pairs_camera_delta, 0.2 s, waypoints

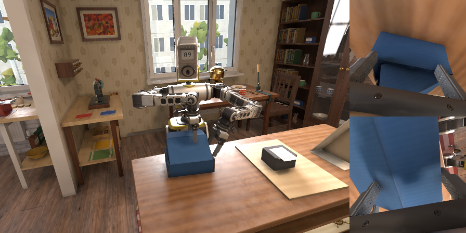R 95 102 1079, 4 92 38, -15 -37 92, 107. L 197 172 1062, -39 88 27, 13 34 -93, 105. Base. Camera 636, -4 -93 -36

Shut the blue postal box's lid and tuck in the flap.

R: position x=+1 y=+9 z=-11 rotation rx=-5.6 ry=+0.5 rz=-0.6 grip=-1 | L: position x=+1 y=+8 z=+4 rotation rx=+0.5 ry=+0.3 rz=-0.6 grip=+1 | base forward=+0 left=+0 turn_left=+0.0
